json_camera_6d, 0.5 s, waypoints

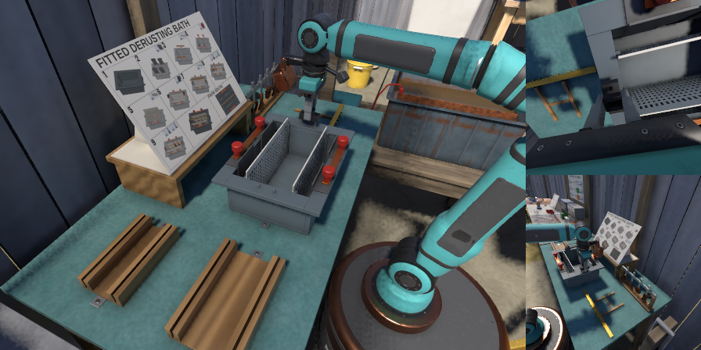R 138 -182 955, 0 76 65, -41 59 -70, 28. Base. Camera 639, 0 -76 -65
{"arm": {"position": [0.138, -0.182, 0.955], "rotation": [0.913, 0.265, -0.310, -0.408, 0.588, -0.698], "gripper": 0.028}, "base": [0.000, 0.000, 0.000]}

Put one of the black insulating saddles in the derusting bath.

{"arm": {"position": [0.138, -0.173, 0.963], "rotation": [0.913, 0.265, -0.310, -0.408, 0.588, -0.698], "gripper": 0.000}, "base": [0.000, 0.000, 0.000]}
